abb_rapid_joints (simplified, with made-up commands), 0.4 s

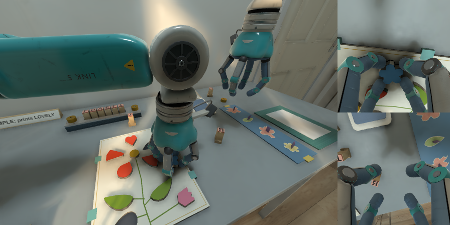R joints 68 62 -64 110 -94 89 26, 436 -253 134, 1 0 -100, -81 -59 0, 47, tips 0 -30 124, 30 0 123, 0 30 124, -30 0 123. L joints 66 7 -74 91 -117 92 -24, 332 -57 18, 0 -1 -100, -44 -90 1, 31, tips 0 19 123, 23 0 123, 0 -26 123, -21 0 123. Torso joints 447. Base. Head -10 33. Camera 164 -16 259, 82 -15 -55, -18 -98 0
T_ROB_R: MoveAbsJ [68.5,61.7,-64.3,110.1,-94.4,88.7,25.9], v10, fine, tool0;
T_ROB_R: g_MoveTo 46.8;
T_ROB_R: Set_thumb [0.0,-30.3,123.5];
T_ROB_R: Set_index [29.7,0.0,123.3];
T_ROB_R: Set_middle [0.0,29.9,123.6];
T_ROB_R: Set_ring [-29.7,0.0,123.3];
T_ROB_L: MoveAbsJ [66.0,7.0,-73.5,90.6,-117.0,91.9,-23.7], v10, fine, tool0;
T_ROB_L: g_MoveTo 30.9;
T_ROB_L: Set_thumb [0.0,18.7,123.4];
T_ROB_L: Set_index [22.6,0.0,122.6];
T_ROB_L: Set_middle [0.0,-25.6,123.0];
T_ROB_L: Set_ring [-20.7,0.0,123.2];
Set_torso [446.6];
Set_base [0.0,0.0,0.0];
Set_head [-10.3,33.1];

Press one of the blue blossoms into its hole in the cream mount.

T_ROB_R: g_MoveTo 46.9;
T_ROB_R: Set_thumb [0.0,-30.8,123.4];
T_ROB_R: Set_index [29.6,0.0,123.4];
T_ROB_R: Set_middle [0.0,29.8,123.6];
T_ROB_R: Set_ring [-29.6,0.0,123.4];
T_ROB_L: MoveAbsJ [67.2,7.3,-72.4,92.0,-115.7,93.3,-22.8], v40, fine, tool0;
T_ROB_L: g_MoveTo 41.0;
T_ROB_L: Set_thumb [0.0,26.0,122.5];
T_ROB_L: Set_index [25.8,0.0,122.6];
T_ROB_L: Set_middle [0.0,-27.5,123.0];
T_ROB_L: Set_ring [-26.2,0.0,123.2];
